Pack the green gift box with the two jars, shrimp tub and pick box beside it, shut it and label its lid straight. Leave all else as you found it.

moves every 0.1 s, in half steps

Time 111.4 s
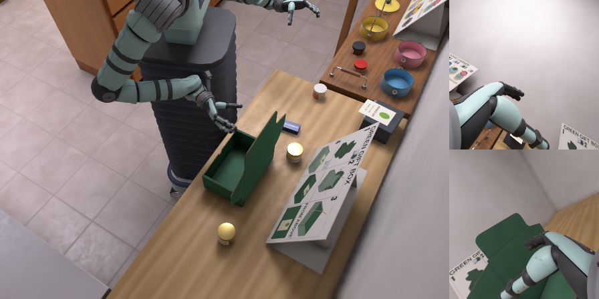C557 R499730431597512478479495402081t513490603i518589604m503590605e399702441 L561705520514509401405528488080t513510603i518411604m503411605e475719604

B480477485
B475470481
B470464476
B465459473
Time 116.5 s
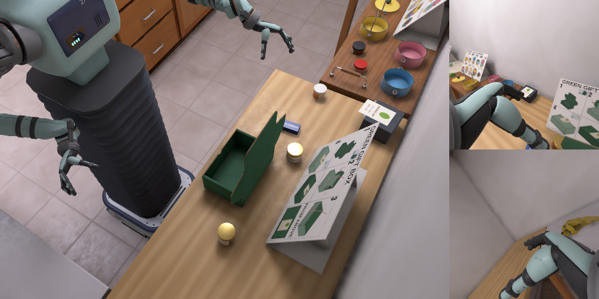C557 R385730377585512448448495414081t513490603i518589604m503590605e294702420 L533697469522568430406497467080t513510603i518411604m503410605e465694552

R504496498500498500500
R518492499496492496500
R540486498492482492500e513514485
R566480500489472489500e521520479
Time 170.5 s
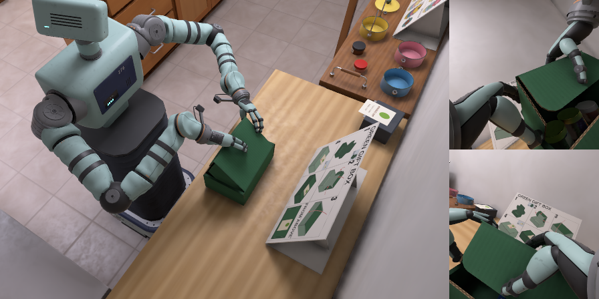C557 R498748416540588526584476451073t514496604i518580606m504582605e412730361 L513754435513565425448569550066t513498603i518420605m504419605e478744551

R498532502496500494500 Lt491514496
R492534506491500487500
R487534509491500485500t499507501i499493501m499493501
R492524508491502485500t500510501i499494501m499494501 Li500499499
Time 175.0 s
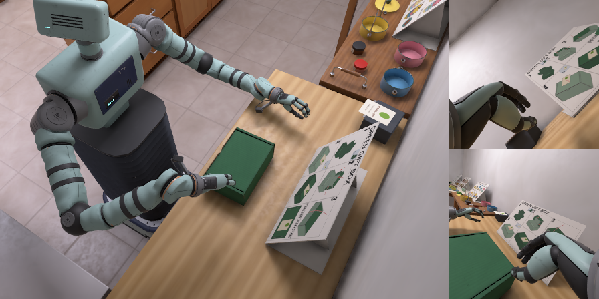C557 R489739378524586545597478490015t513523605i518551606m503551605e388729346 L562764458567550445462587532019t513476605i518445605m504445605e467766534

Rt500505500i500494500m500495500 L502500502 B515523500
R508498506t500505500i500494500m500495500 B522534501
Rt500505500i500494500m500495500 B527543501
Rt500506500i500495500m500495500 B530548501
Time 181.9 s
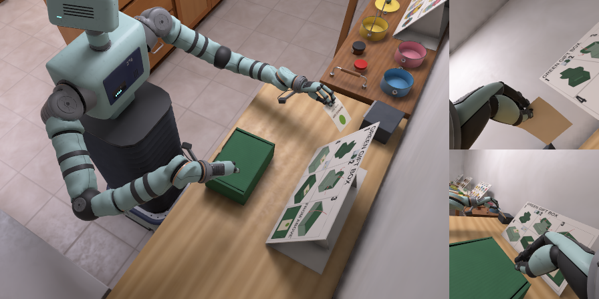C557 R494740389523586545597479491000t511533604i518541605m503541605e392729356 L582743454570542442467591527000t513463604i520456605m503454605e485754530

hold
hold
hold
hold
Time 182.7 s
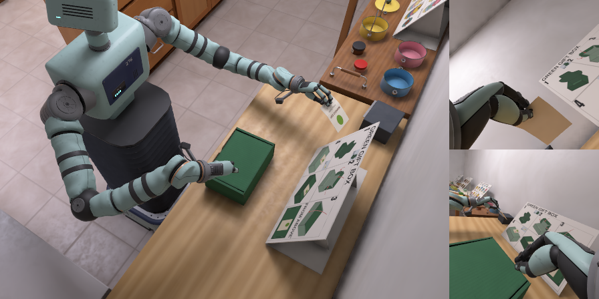C557 R493739389523586545597479491000t512534604i518541605m503541605e391729356 L577742453570542442467591527000t513463604i517455605m504455605e484755531

L434486466500496500500
L420484459500496500500i500512494m500506497
Rt501504499 L413484455500496500500
Ri500499499 L411486455500496498500
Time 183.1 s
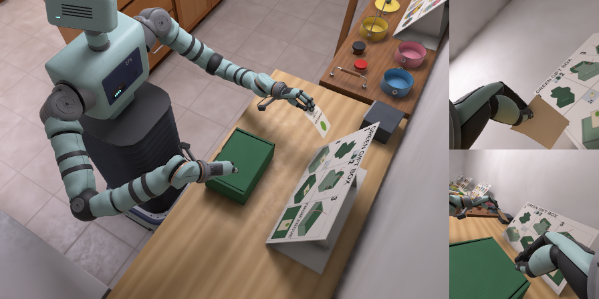C557 R493739389523586545597479491000t512534604i518541605m503541605e391729356 L560740443572543445466590526000t513463604i514455604m504456604e478762529

L411486455500496498500
L413486455500496500500
L413486455500496500500e457528457
Ri500501500 L411488453498496500500e455526453
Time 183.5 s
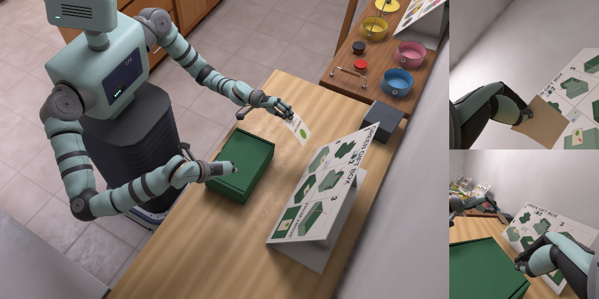C557 R493739389523586545597479491000t512533604i518540605m503541605e392729356 L541737433574542448466591525000t513463604i514455604m504456604e467770521

L411488453498496500500e458520457
L413488455500496500500e474510468
L413492455500496500500t501484493m500504498e489502475
L413496455500496500500e497498476
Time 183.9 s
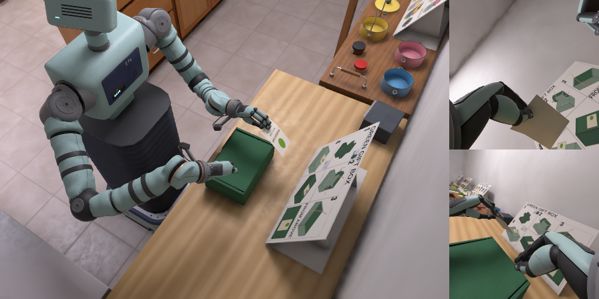C557 R493739389523586545597479491000t512533604i518540605m503541605e392729356 L521736423576542450465591523000t513463604i514455604m504456604e461773514

L413498453500496500500e502494472
Rt500504499 L413500453500496500500e504490470
L416508457500496500500e506488470
L424514461500496500500e496492468
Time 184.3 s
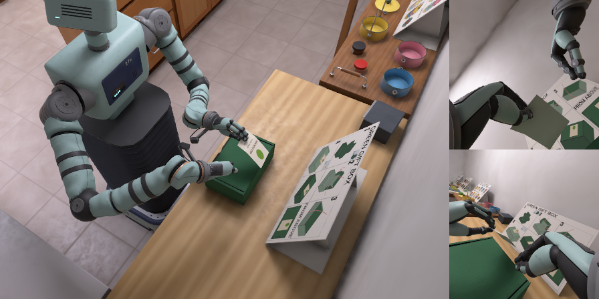C557 R493739389523586545597479491000t511533604i518540605m503541605e392729356 L503737413578542453464591522000t513463604i514455604m504456604e461771508

L442514470e484500471
Ri501501500 L461512480
Rt501503499 L481508491
L494500500500500500500
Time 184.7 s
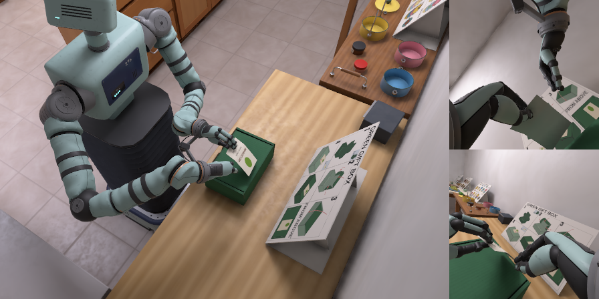C557 R493739389523586545597479491000t511533604i519540605m503541605e392729356 L495740408578542454464591522000t513463604i514455604m504456604e457772503

Lt500485493i503513494
hold
hold
Li496509496m499507496
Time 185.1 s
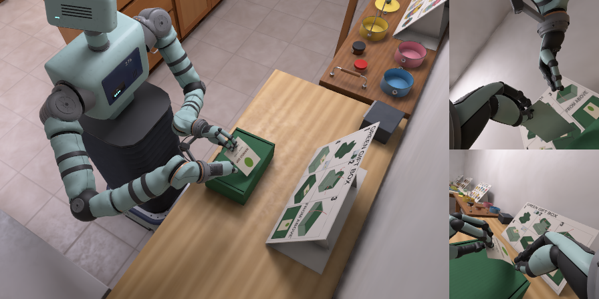C557 R493739389523586545597479491000t511533604i519540605m503541605e392729356 L495740409578542454464591522000t512464604i522459603m504454605e457772503

L502496506i495506498
hold
Lt503484493i498509495
hold
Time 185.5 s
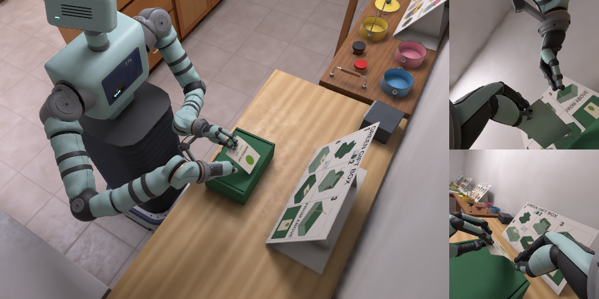C557 R493739389523586545597479491000t511533604i519540605m503541605e392729356 L496740409578542454464591522000t511464603i518457604m502454605e457772503

hold
L500502502496500504500
L498506500492500506500
L498508498488500505500
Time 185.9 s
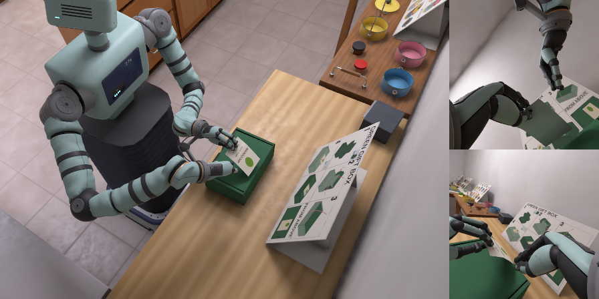C557 R493739389523586545597479491000t511533604i519540605m503541605e392729356 L496741408577542452461590518000t511463603i518457604m502454605e456772503

L498510498488502507500t504484493i498510495
Rt501504499 L496510502492502506500
Ri500501500 L496512504
hold
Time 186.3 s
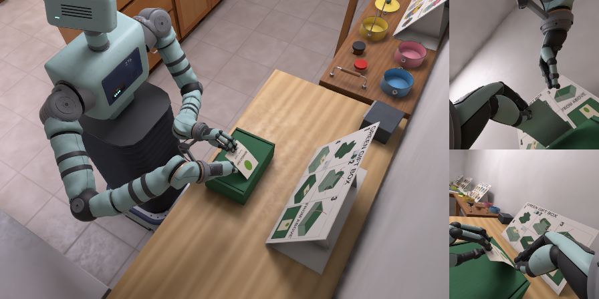C557 R493739389523586545597479491000t511533604i519540605m503541605e392729356 L495744408575542449459590514000t511464603i515456604m502455604e454774504

hold
hold
L494504506504498498500
R502498506 L488510507508498494500
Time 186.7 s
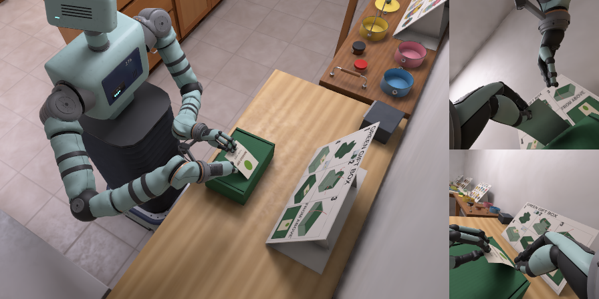C557 R493739389523586545597479491000t511533604i519540605m503541605e392729356 L494745409576542451460590515000t511464603i515456604m502455604e454774504

R513510517 L481520511506498494500
R526522530 L479530513
R536534542 L481534513e491508517
R541540547 L483536513
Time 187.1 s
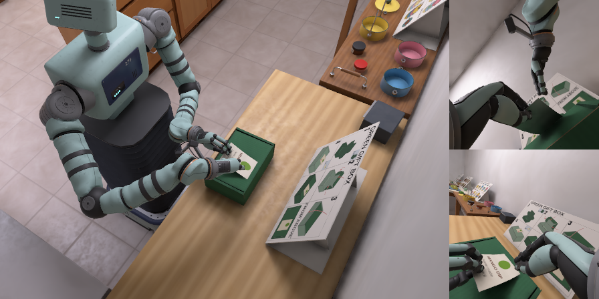C557 R499746395523586545597479491000t511533604i519540605m503541605e397732360 L490752411577542452461591517000t511464603i515456604m502455604e451776507

R539538544500502500500 L487534511
R532536538 L492530508
R520532529 L494518504
R511528521i500502500
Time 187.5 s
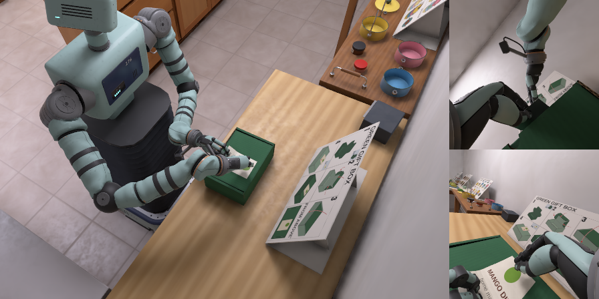C557 R506754402523586545597479490000t511533604i518540605m503541605e403737366 L489758412577542452461591517000t510464603i515456604m502455604e449777510

R503514512t500503499 Lt505484493
R500502504 L498496502
hold
hold
hold
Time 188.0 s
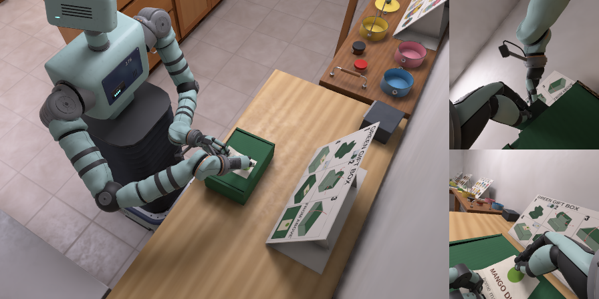C557 R506755403523586545597479490000t511533604i518540605m503541605e404738367 L489758412577542452461591517000t511464603i515456604m502455604e449777510

hold
R498496500
hold
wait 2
R496504504
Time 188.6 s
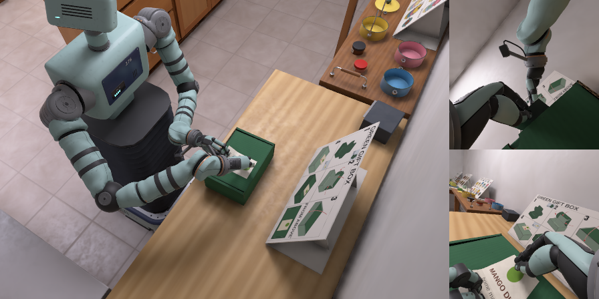C557 R506755403523586545597479490000t511533604i518540605m503541605e404738367 L489758412577542452461591517000t511464603i515456604m502455604e449777510

R494508506
R496510506
R498510504i500501500
R500510502
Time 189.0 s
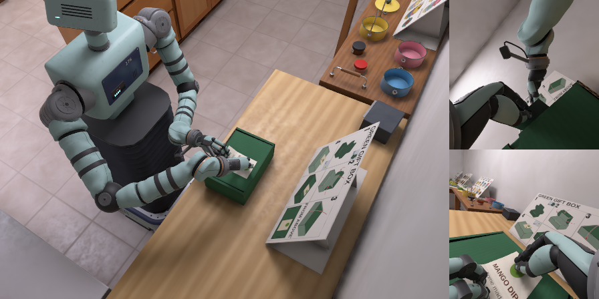C557 R506758403523586545597479490000t511533604i518540605m503541605e403740367 L489758412577542452461591517000t511464603i515456604m502455604e449777510

R498510502 Lt504488495i502509496m501505497
R498510502 L498494500t501496499i501503499m500502499
R498508502 L500492500t500501500i499499500m500499500
R498492502 L500492498t500501500i499499500m500498500
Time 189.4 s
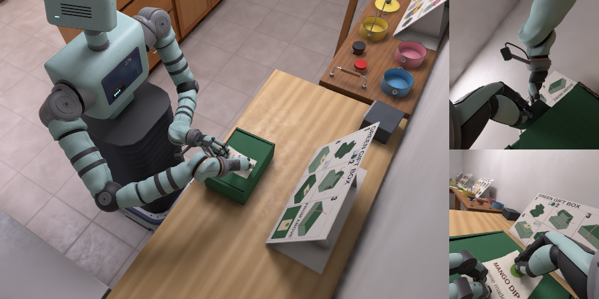C557 R506759404524586545597478490000t511533604i518540605m503540604e403740367 L489757412577542452461591517000t511465604i516456604m502455604e449777510

R496480504 L502492500t500502500i499498500m500498500
R481476513 L502490500t500502500i499497500m500497500
R465484522 L500490502500500500500t500507500i499494500m500494500
R460496524 L498492504t501510500i501494501
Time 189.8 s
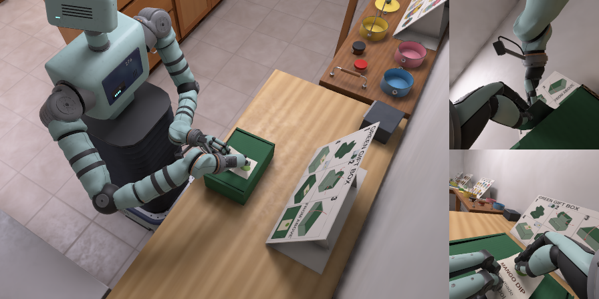C557 R502756406523586545597479490000t511533604i518540605m503541605e401740365 L489756411577542452461591517003t511467604i515452604m502451604e449777509

R469506520 L500494502t502510500i502495501m501496501
R483516513 Lt502509500i502497501m501498501
R494524506500500502500 Lt502506500i502498500
R498516504t501505498i500500499 L500496502t503503500i501497501
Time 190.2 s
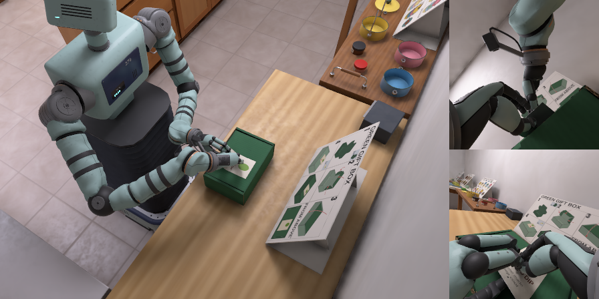C557 R498759408523586545597479490000t511533604i518540605m503540604e397742365 L489756411577542452461591517018t512479604i517449605m503447605e450777509

R498508502 Li501497501
Rt501506498 Lt502498501i501497501
Rt501504499i500501500 Li501499500
L498498502t501496501
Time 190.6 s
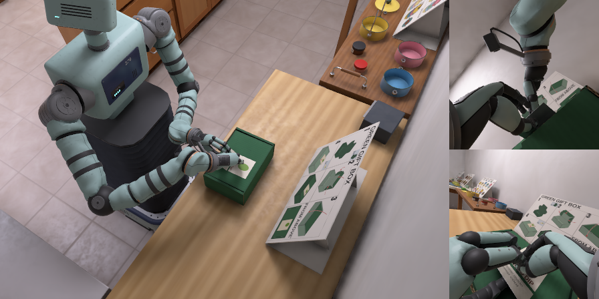C557 R498759408523586545597479490000t511534604i518539605m503541604e397742365 L489756411577542452461591517020t513479605i518446606m503447605e450777509

L496500502t500496500i500501500
hold
L498498502
Rt501505498 L498498502t499499500
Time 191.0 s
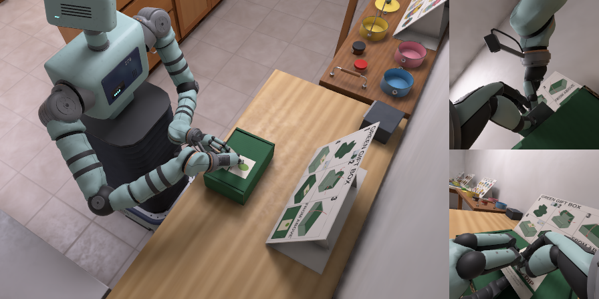C557 R498759408523586545597479490000t511533604i518539605m503540604e397742365 L489756412577542452461591517017t514476605i518446606m503447605e449777509

L496498502
Ri501501500 L498498502i500501499
Rt501504499 Li500501499
Rt501503499 L500498502
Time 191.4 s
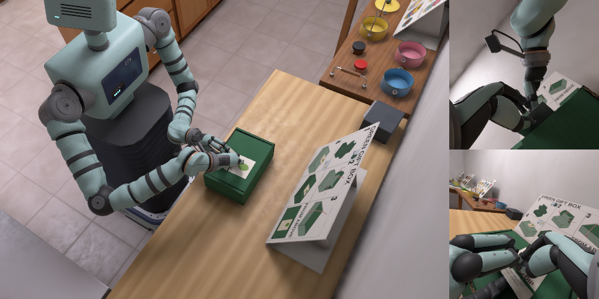C557 R498759408523586545597479490000t511534604i518539605m503540604e397742365 L488756412577542452461591517015t513475605i518447605m503447605e449777509

Ri500502500
L496496504i500499501
L481494511
L470490524
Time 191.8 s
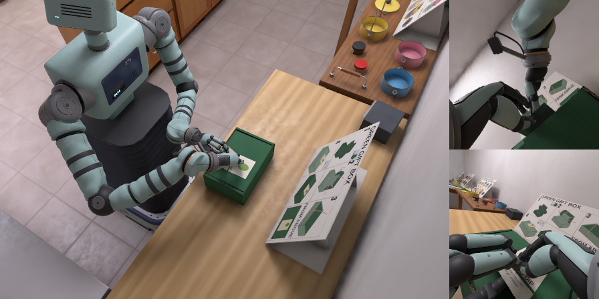C557 R498759408523586545597479490000t511533604i518540605m503540604e397742365 L487756413577542452461591517016t513475605i518446606m503447605e448777510

L479480545e498508534
L498472566t500502500i500499500m500498500e509506553
L521470581t500507500i500493500m500492500e516504567
R500504502 L539474589t500513500i500488500m500487500e521498577
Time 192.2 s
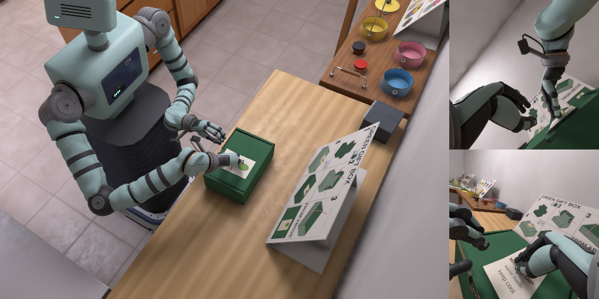C557 R498759408523586545597479490000t511533604i518540605m503541604e398743365 L486751426577542452461590517020t513477605i518444606m503445605e449779522

R500492502 L549476585t500514500i500486500m500486500e527490580
R496478504 L557478582m500490500e529482578
R479476513 L561480580e531476578
R463486522 L563478578e531472576
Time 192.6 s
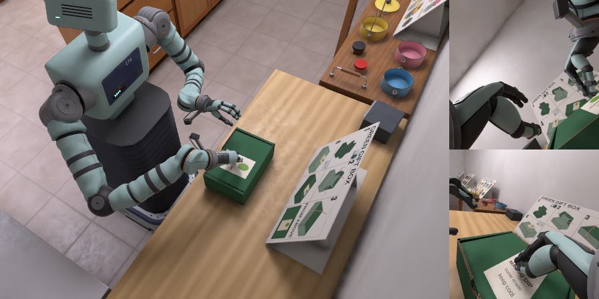C557 R496756409523586545597480490000t511533604i518540605m503541605e397741364 L499747444577542452461590517046t513490605i518431606m503431605e455775540

R460498524 L562478576e528468574
R467508520 L558480570e522464567
R481516511 L545484555e515470553
R494522504 L530488538e508478535
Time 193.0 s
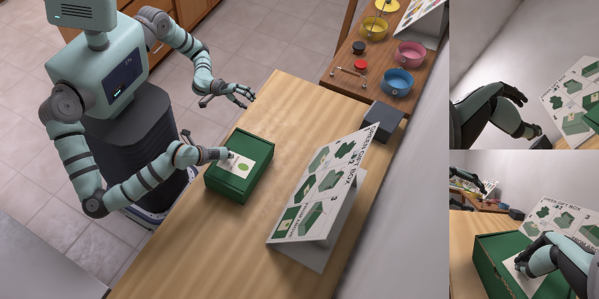C557 R490758413523586545597479490000t511533604i518540605m503541605e393744364 L511743459577542452461590517048t513491605i518431606m503430605e460768555

R498516500 L513494519e503490516
L502496506
hold
hold
hold
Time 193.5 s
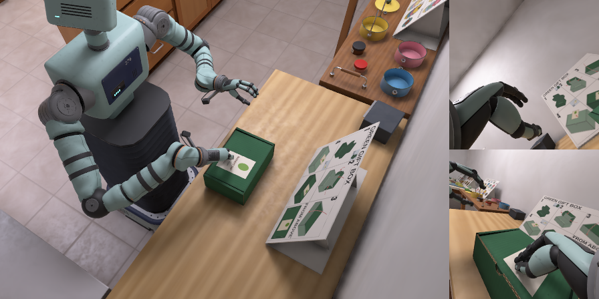C557 R490759413523586545597479490000t511533604i518540605m503540604e392745364 L513742462577542452461591517048t513491605i518431606m503430605e461767557

hold
R498506500 L498498498
L498498496
hold
hold
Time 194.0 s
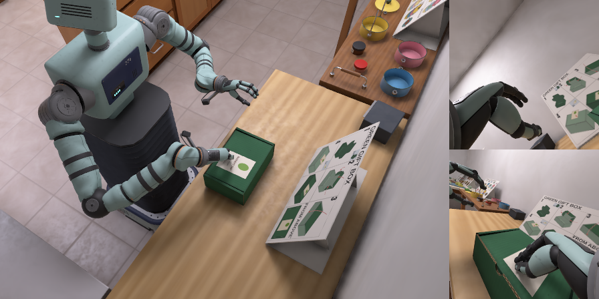C557 R490759413523586545597479490000t511533604i518540605m503540604e392745364 L513743461577542452461591517048t513491605i518431606m503430605e461767557

hold
R498484500
R496462496m500500501
R489448477t501496501i501508502m500507502
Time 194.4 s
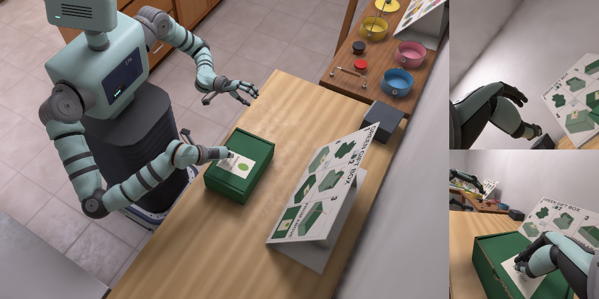C557 R489754412523586545597480490000t511533604i518540605m503541605e393742363 L513743461577542452461590517048t513491605i518431606m503430605e461767557

R479448457t500483501i502521503m500519502 L498496502
R470456440t500475501i501530502m500526501
R466462426t500478500i500525500m501519499
R465466418i499518498m500513498
